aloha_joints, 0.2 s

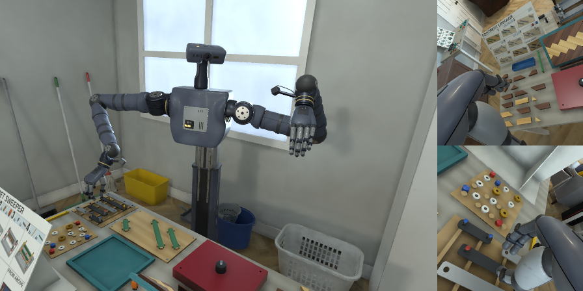R joints 68 87 -117 127 6 -50 101, 364 -386 93, 0 0 -100, 95 -30 0, 25, tips 15 27 124, 24 67 125, 6 67 125, -10 40 66, -22 39 60. L joints 7 78 35 116 83 -99 19, 408 454 470, 0 0 -100, -100 0 0, 96, tips 15 12 123, 21 -106 124, 4 -106 125, -13 -107 122, -28 -104 102. Torso joints 785. Base. Camera 1260 415 718, -92 -24 -30, -27 96 6
[0.129, 1.367, 0.608, 2.023, 1.447, -1.721, 0.334, 1.00, 0.015, 0.012, 0.123, 0.021, -0.106, 0.124, 0.004, -0.106, 0.125, -0.013, -0.107, 0.122, -0.028, -0.104, 0.102, 1.179, 1.513, -2.047, 2.216, 0.106, -0.877, 1.765, 0.26, 0.015, 0.027, 0.124, 0.024, 0.067, 0.125, 0.006, 0.067, 0.125, -0.010, 0.040, 0.066, -0.022, 0.039, 0.060, 0.785, 0.000, 0.000, 0.000]

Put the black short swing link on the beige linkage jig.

[0.129, 1.368, 0.608, 2.022, 1.447, -1.721, 0.334, 1.00, 0.015, 0.012, 0.123, 0.021, -0.106, 0.124, 0.004, -0.106, 0.125, -0.013, -0.107, 0.122, -0.028, -0.104, 0.102, 1.174, 1.506, -2.049, 2.209, 0.098, -0.876, 1.770, 0.27, 0.015, 0.026, 0.125, 0.024, 0.067, 0.125, 0.006, 0.067, 0.125, -0.010, 0.040, 0.067, -0.021, 0.039, 0.060, 0.784, 0.000, 0.000, 0.000]
